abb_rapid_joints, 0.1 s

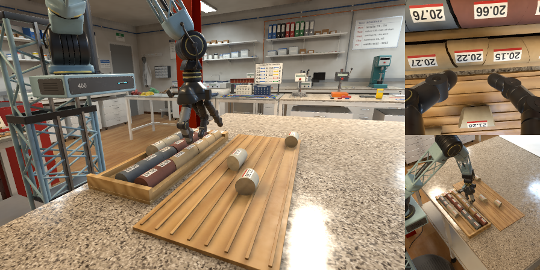R joints 30 43 36 122 -49 30 -39, 599 13 100, 0 3 -100, 13 99 3, 43, tips 0 -34 175, 30 124 157, 0 32 178, -30 124 157. Torso joints 674. Base. Camera 931 -635 301, -41 87 -27, 91 42 -3
MoveAbsJ [29.5,42.7,36.3,122.3,-48.9,30.1,-39.2], vmax, fine, tool0;
g_MoveTo 42.9;
Set_thumb [0.0,-33.9,175.3];
Set_index [30.3,124.5,157.0];
Set_middle [0.0,32.2,177.7];
Set_ring [-30.3,124.1,157.5];
Set_torso [673.5];
Set_base [0.0,0.0,0.0];

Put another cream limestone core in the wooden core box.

MoveAbsJ [24.8,42.5,31.1,118.8,-42.5,29.1,-22.6], vmax, fine, tool0;
g_MoveTo 42.7;
Set_thumb [0.0,-34.1,175.3];
Set_index [30.3,124.4,157.1];
Set_middle [0.0,32.0,177.6];
Set_ring [-30.3,124.4,157.2];
